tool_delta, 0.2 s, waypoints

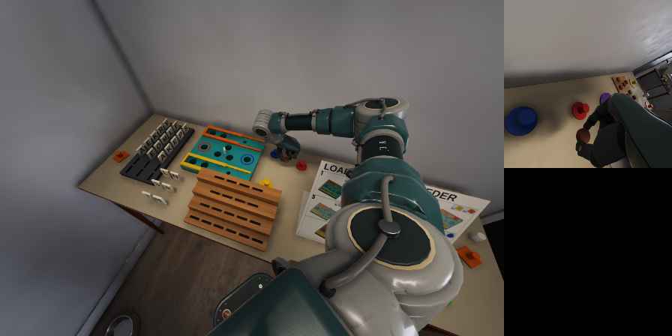R 147 608 482, 4 99 -17, 97 0 23, 10, tips 16 29 124, 15 63 126, 7 44 65, -10 42 58, -22 41 53. Base. Head -34 54. Camera 690, 0 82 58, 100 0 0

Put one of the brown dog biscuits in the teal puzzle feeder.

R546413494496500471490t501507499i501493498m500500499r500501499l500500500 B500500500 E501500
